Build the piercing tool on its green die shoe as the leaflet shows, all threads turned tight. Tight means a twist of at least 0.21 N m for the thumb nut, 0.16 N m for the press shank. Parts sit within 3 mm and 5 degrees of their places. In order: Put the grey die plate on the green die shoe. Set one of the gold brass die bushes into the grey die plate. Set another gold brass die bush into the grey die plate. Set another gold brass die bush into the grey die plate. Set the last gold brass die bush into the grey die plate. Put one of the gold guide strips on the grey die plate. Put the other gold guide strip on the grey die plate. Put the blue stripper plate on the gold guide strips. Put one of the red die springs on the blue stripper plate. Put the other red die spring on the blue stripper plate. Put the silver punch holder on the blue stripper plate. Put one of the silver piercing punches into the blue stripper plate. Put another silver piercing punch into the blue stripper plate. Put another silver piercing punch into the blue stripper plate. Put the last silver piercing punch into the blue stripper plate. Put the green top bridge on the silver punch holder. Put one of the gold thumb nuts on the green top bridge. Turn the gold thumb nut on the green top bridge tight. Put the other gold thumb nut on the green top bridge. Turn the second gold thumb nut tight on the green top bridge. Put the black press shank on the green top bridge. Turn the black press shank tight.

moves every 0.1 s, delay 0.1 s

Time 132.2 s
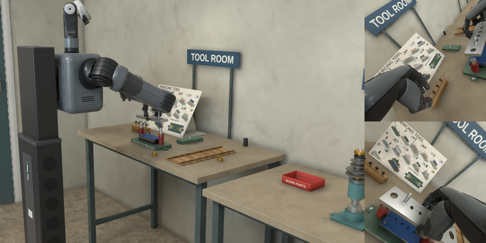C512 R458616806503600502577496564044t516514624i526574625m506574624r487542557e479577706 L419599872500600500402500479018t517470623i525436624m506436625r487460567e327582819

R501508499e499503499
R500502498e500502499
Re500500499
hold
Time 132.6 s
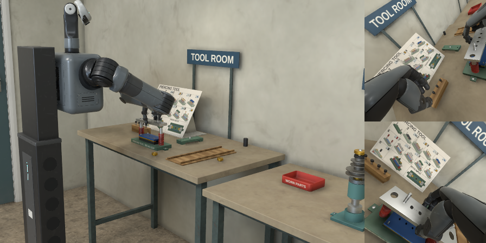C512 R458620806503600503577496564044t517514624i526574625m506574624r486543557e478579707 L419599871500600500402500479018t517470623i525436624m506436625r487460567e327582819

hold
hold
hold
hold
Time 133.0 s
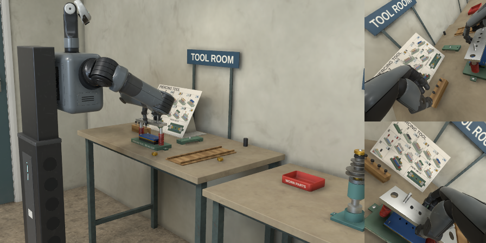C512 R458620807503600503577496564044t517514624i526574625m506574624r486543557e478579706 L419599871500600500402500479018t517470623i525436624m506436625r487460567e327582819

R499495499500501500500
hold
hold
R499495498
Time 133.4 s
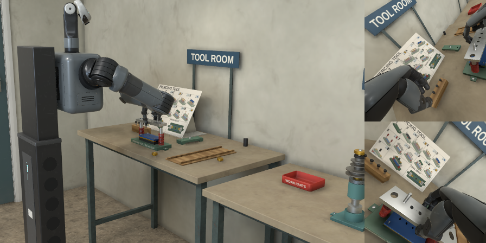C512 R458620806503600503577496563044t517514624i526574625m506574624r486543557e478579707 L419599871500600500402500479018t517470623i525436624m506436625r487460567e327582819

hold
R499496499
hold
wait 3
R500500499501499502500
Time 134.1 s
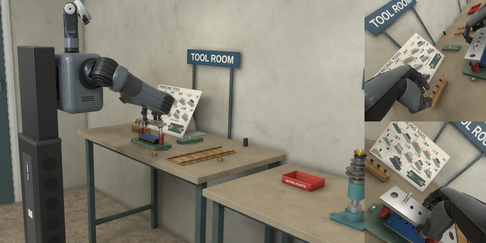C512 R458620806503600503577496563044t517514624i526574625m506574624r486543557e478579707 L419599871500600500402500479018t517470623i525436624m506436625r487460567e327582819

R500504499502499503500
R500506498
R500504499
R500501499
